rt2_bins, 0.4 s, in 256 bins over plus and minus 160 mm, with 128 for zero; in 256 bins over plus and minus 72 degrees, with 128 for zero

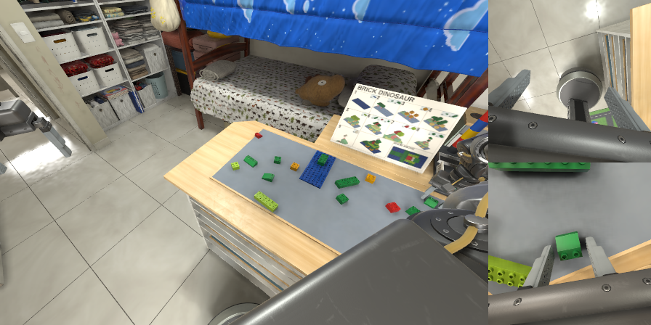R 161 -870 29, 0 0 -100, 97 23 0, 47. L 592 258 360, 0 0 -100, 0 -100 0, 110. Base. Head -26 46. Camera 123 -35 652, 63 -30 -72, -44 -90 0

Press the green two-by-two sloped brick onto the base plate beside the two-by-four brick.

0 128 128 128 128 128 128 212 128 128 128 128 128 128 0 128 128 128 128 128
